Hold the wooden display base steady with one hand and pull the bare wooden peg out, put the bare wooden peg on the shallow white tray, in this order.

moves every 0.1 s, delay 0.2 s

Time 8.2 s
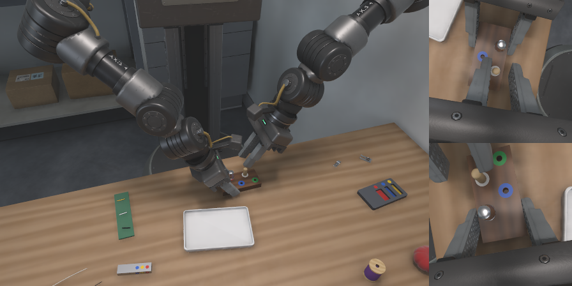C544 R513661382550585515529499404050e430564393 L520645388452586486471500596022e599553427

L505510501498500506500
R504499501501500497500 L506515501497500508500
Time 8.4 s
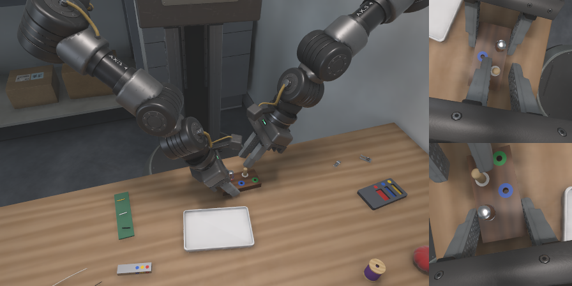C544 R513660382550585515529499404050e430564393 L520645388452586486471500596022e599553427

R508498502502500495500 L505516500497500509500
R510499503503500493500 L502516500498499507500
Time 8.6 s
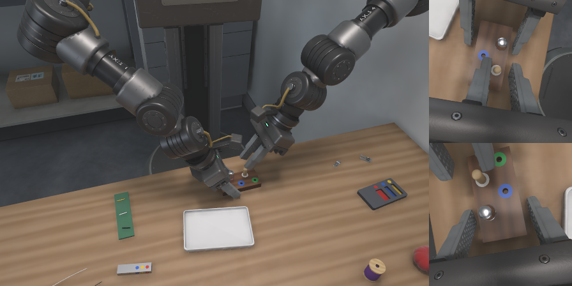C544 R513660382551585515529499404063e430564393 L521648388448584485471500596022e601556428

R510499504503500492500 L498515499499499504500
R509499504503500492500 L494512499499500502500
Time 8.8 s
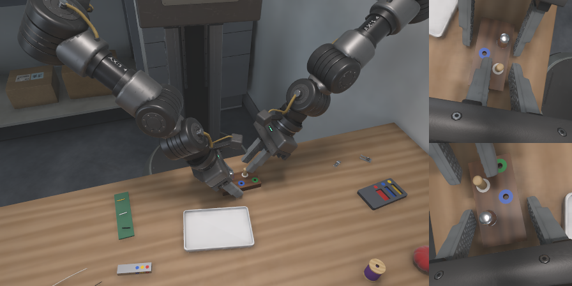C544 R515660383554583516529500404063e430565393 L522651388443581483471500596022e605561430

R508499503503500494500 L493509498
L496505499
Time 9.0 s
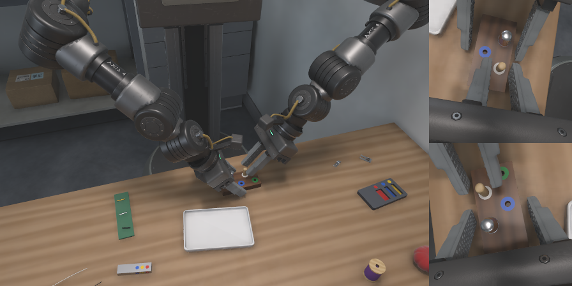C544 R517660383558580518529500404063e429567393 L521654388442579482471500596022e606564431

R503500501
R501499500500500499500
